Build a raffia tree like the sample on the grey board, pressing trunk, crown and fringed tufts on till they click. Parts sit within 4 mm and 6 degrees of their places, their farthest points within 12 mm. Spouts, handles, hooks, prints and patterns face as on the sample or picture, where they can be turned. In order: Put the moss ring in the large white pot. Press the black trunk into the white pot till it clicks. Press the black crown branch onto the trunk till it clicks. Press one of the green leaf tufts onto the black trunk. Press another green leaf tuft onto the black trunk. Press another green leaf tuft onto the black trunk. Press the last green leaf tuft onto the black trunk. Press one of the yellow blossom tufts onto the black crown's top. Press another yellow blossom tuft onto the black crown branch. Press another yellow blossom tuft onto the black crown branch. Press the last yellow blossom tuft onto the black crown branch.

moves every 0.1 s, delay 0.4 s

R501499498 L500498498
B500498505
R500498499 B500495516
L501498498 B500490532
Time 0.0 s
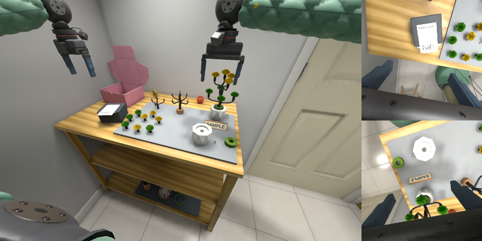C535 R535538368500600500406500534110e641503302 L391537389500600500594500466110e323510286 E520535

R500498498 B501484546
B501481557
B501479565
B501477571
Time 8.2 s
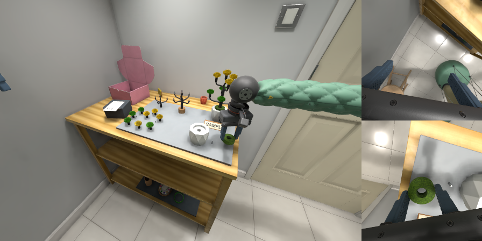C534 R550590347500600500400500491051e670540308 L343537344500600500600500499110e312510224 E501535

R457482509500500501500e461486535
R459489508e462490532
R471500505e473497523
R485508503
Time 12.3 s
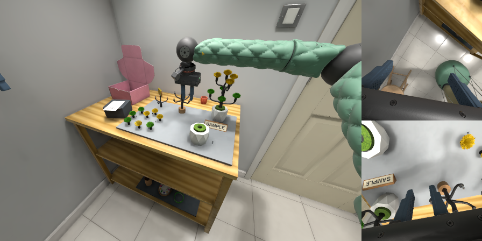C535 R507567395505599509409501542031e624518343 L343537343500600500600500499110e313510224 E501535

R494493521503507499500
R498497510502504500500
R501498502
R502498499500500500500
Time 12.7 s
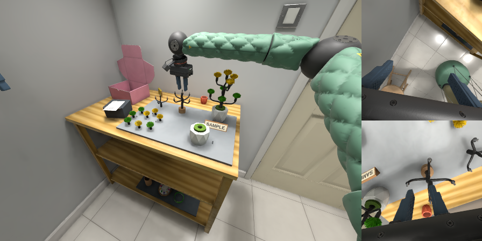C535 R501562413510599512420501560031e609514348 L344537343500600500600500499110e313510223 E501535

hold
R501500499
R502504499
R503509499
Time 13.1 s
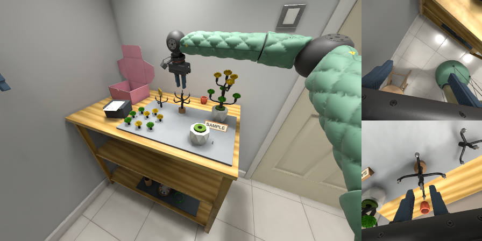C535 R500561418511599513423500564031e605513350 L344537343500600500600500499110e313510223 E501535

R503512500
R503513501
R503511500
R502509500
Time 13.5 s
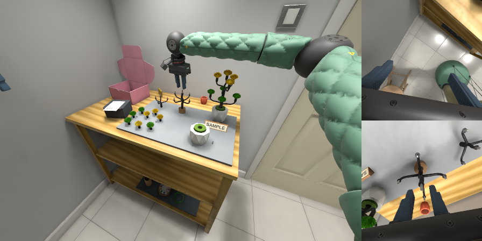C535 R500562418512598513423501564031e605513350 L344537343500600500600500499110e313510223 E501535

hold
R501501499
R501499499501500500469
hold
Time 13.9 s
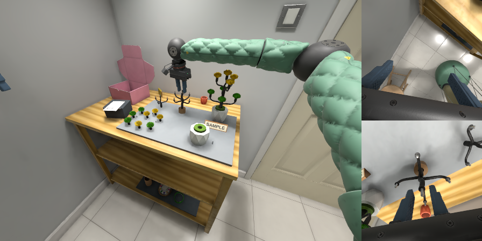C535 R501568418511598513423501564031e606516350 L344537343500600500600500499110e313510223 E501535

hold
hold
hold
hold
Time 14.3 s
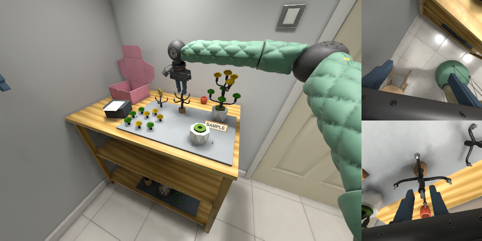C535 R501569418512598514423500564020e606517351 L344537343500600500600500499110e313510223 E501535

hold
hold
R501498498
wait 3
R501490499
R501482498
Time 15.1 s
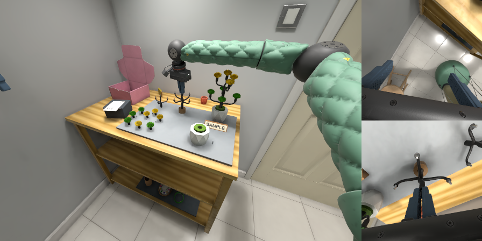C535 R501569418512598514423500564005e606517351 L344537343500600500600500499110e313510223 E501535

R501477497500501500500
R502476495500503500500
R504477488499508500500
R507480479499514500500e501488495
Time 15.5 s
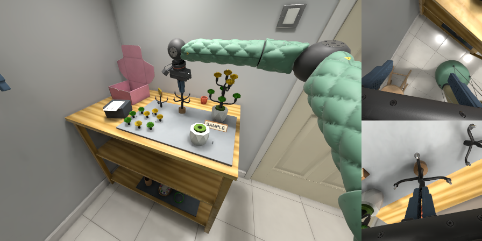C535 R501567418512598514423500564005e606517350 L344537343500600500600500499110e313510223 E501535

R510483472500517500500e506487492
R511483467500518500500e509488491
R511486465500518500500e509491492
R511486464500518500500e510490491
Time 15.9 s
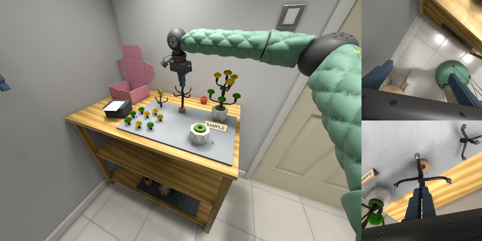C535 R502558415513598512429500570005e606512349 L344537343500600500600500499110e313510223 E501535

R511488464500518500500e510491491
R512487463499518500500e511490490
R512488461499518500500
R512488462500518500500
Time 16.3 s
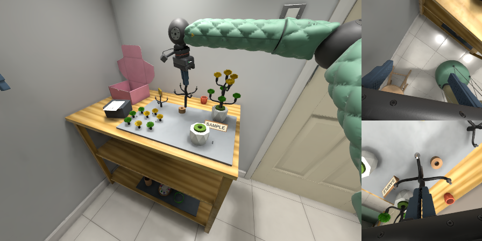C535 R506552401515598509450500587005e612505344 L344537343500600500600500499110e313510224 E501535

R512489462500518500500
R511489462500518500500
R511491463499518501500e511490488
R511492465499518501500e510489487
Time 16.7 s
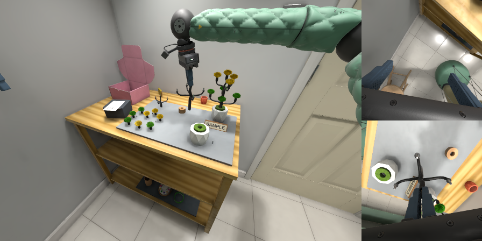C535 R511547386517598505475500597005e619500338 L343537343500600500600500499110e313510224 E501535

R511494467500518500500
R509496468500518500500
R508499471500517500500
R508503476499516500500
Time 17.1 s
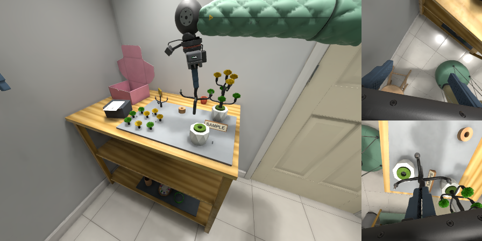C535 R515543370517599500502500600005e625496332 L343537343500600500600500499110e313510224 E501535

R505506484499513500500
R503507491500509500500
R502505496
hold
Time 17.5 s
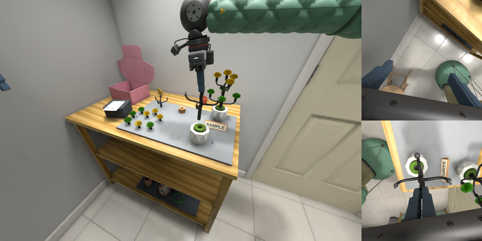C535 R519543357517598496528499596005e631492326 L343537343500600500600500499110e313510224 E501535

hold
hold
R500504499e496500503
R500510500
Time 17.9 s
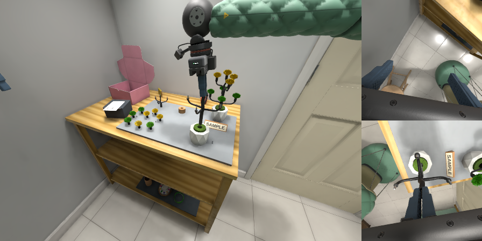C535 R520546354516598493539500592005e633492324 L343537344500600500600500499110e313510224 E501535

R500513500
R501514499
R501514499
R501513499
R501513499
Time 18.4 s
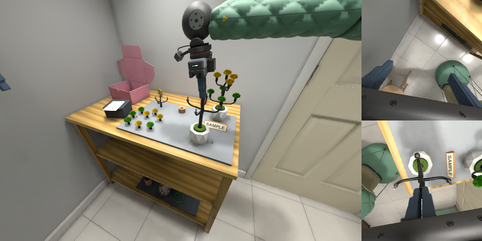C535 R520548354516598493538500592005e633492325 L343537344500600500600500499110e313510224 E501535

R501513499
R501513499
R501513499e497505506
R501512499
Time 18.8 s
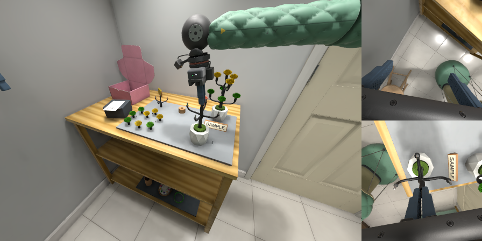C535 R519554354516598493539500592005e633495326 L343537343500600500600500499110e313510224 E501535

R501511499
R501511499
R501512499
hold
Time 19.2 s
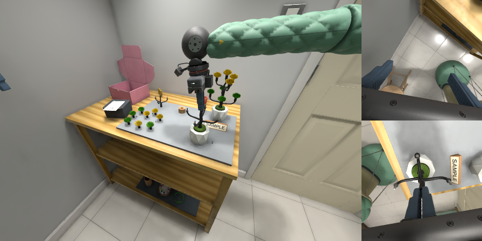C535 R520561354516598493538500592005e633498328 L343537343500600500600500499110e313510224 E501535

R501513499
hold
hold
R501505499
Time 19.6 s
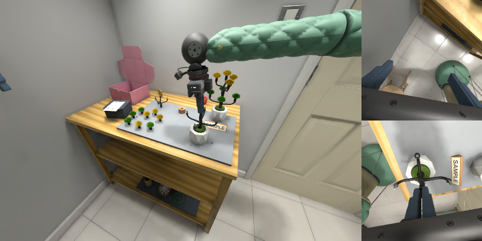C534 R519563355517598494538500592005e633499329 L343537344500600500600500499110e313510225 E501535

R501498499
R501496498
R501496498
hold
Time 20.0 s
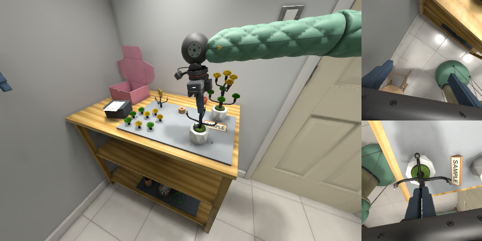C534 R519563355517598494538500592005e633499330 L343537344500600500600500499110e313510225 E501535

hold
hold
R500496499
R500497499500500500525
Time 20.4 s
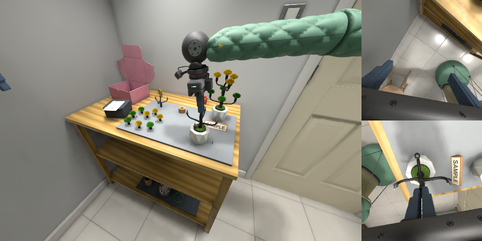C535 R520563354516598493538500592005e633499328 L343537343500600500600500499110e313510224 E501535

hold
hold
hold
L501499499
R501500499
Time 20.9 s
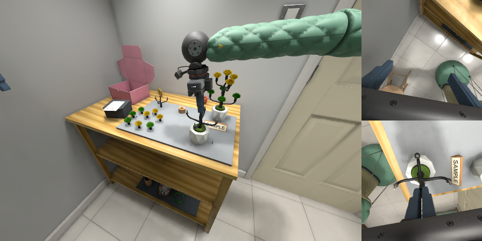C535 R519563354516598493538500592011e633499328 L343537343500600500600500499110e313510224 E501535

hold
hold
hold
R500491500
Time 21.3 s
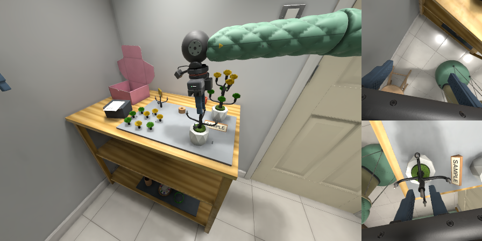C535 R519562354516598493538500592030e633499329 L343537344500600500600500499110e313510224 E501535

R497483502500501500497e493491500
R490482512501502501500
R482487524501503502500
R475496536501504503500
R471503543501505503500
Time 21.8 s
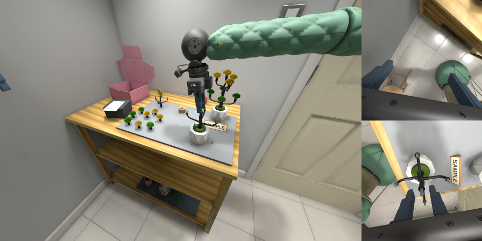C535 R519560355516598493539500592030e633498328 L343537343500600500600500499110e313510224 E501535

R470508546502505503500e464506524
R470509546502505503500
R471509545502505503500
R471511545502505503500
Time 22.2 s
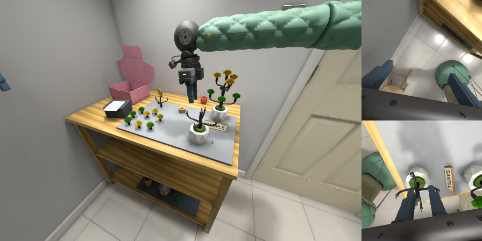C535 R510556367513599493543500590027e626496332 L343537344500600500600500499110e313510224 E501535

R472512545503505502500
R471512546503505502500e459513521
R470511546503505503500e457513520
R471511545502505503500e457516519
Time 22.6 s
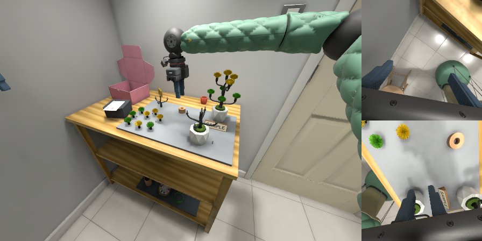C535 R497561387509599494550501586027e611499341 L343537343500600500600500499110e313510224 E501535

R471511546502504503500e454518518
R471511546503504503500
R472511545503505502500
R474511542503505502500
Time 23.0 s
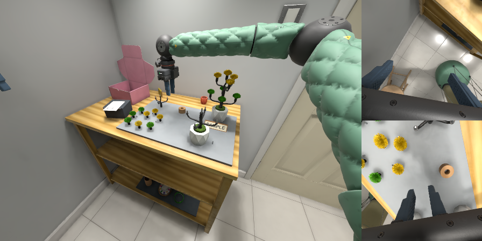C535 R484566406505600496557501582027e596504349 L344537343500600500600500499110e313510224 E501535

R480508532502503502500
R487504522502502501500
R494501511
hold
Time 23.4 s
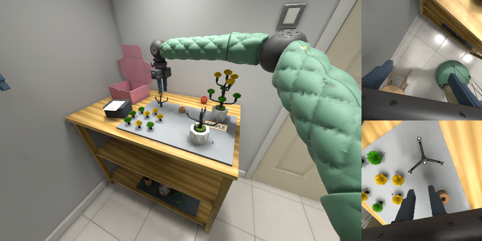C535 R471571426501600498562501578027e578510355 L344537343500600500600500499110e313510223 E501535

hold
hold
R501507499
R500515499500500501500
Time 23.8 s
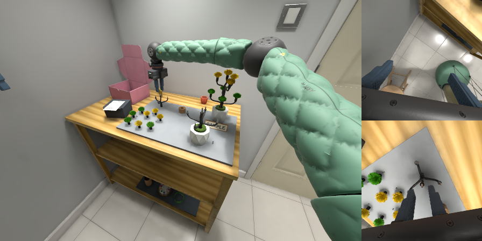C535 R466574434500600499564500577027e567515357 L344537343500600500600500499110e314510223 E501535

R501517499
R501514499
R501508499
hold
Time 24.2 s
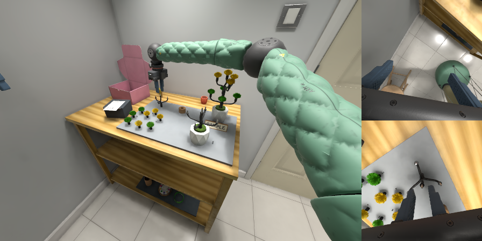C535 R466576435500600500564500577027e568515358 L344537343500600500600500499110e313510223 E501535

hold
R501498499501500500473
hold
hold
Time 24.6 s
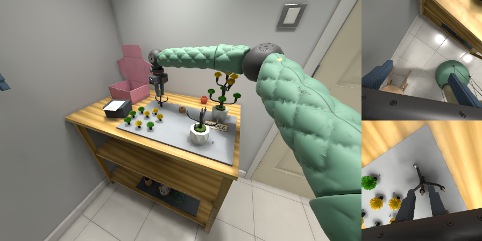C535 R466581435500600500564501577027e568519359 L344537343500600500600500499110e313510223 E501535

hold
hold
hold
hold
hold
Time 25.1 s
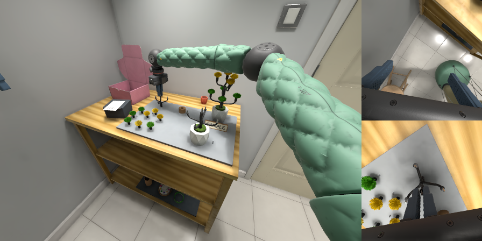C535 R466581435500600500564500577004e568518359 L344537343500600500600500499110e313510223 E501535

R501490499
R502481499500501500500
R502474498500505500500
R503474496500510500500
R504472493500515500500
R507471490500518500500e498484495
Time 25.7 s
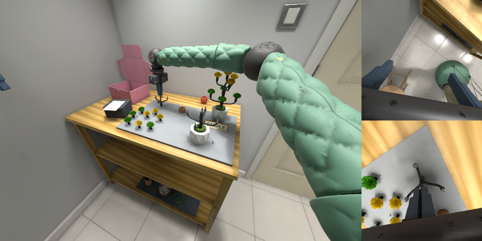C535 R466579435500600500564500577004e568518358 L344537343500600500600500499110e313510223 E501535

R510474486499519500500e502484494
R512476484499520500500
R512479481500520500500
R514479480500519500500
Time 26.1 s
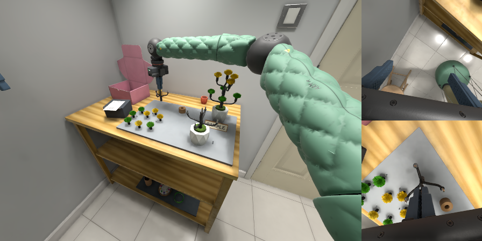C535 R467568433500600500576500565004e569512357 L344537343500600500600500499110e314510223 E501535

R515482478500519500500
R516484477500519500500
R517485475499519500500
R518486473499519500500
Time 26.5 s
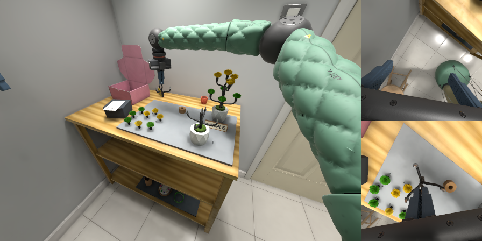C535 R471559426500600500592500539004e575503353 L344537343500600500600500499110e313510223 E501535

R519487472500519500500
R519488472500519500500
R520488470500519500500e518484486
R520490469499520500500e518484485
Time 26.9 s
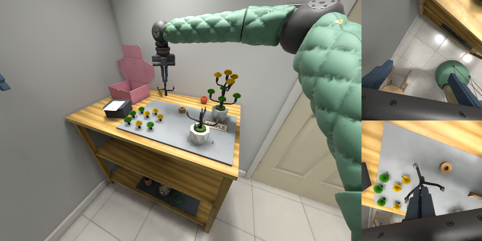C535 R478553416500600500599500511004e584496348 L344537343500600500600500499110e313510223 E501535

R520490470499519501500
R521490470500519500500
R521491469500519500500
R521490468499520500500
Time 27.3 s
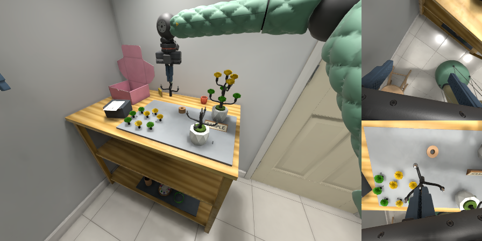C535 R486548404500600501599500483004e595488341 L344537343500600500600500499110e313510223 E501535

R521490469499519500500
R521491469499519500500
R521491469500519500500e516485479
R521491470500519500500
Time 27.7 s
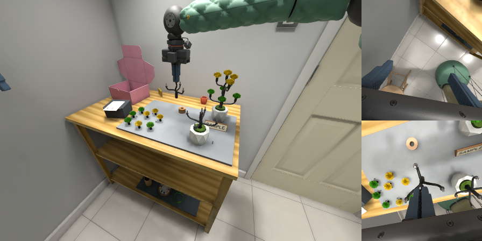C535 R495545391499600501589501455004e606481333 L344537343500600500600500499110e313510224 E501535

R521490469500519500500
R522491469499519500500
R521490469499520500500
R520491470499519500500
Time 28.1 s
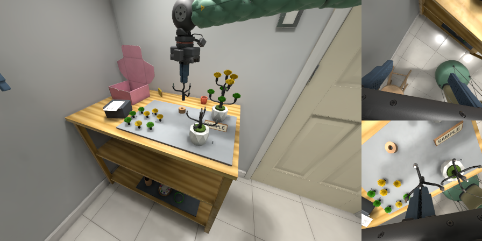C535 R503541379499600501573501431004e615475323 L343537343500600500600500499110e313510224 E501535

R520491470500518500500
R519491472500517500500e512489475
R515493477500514500500e508491481
R511495484499510500500
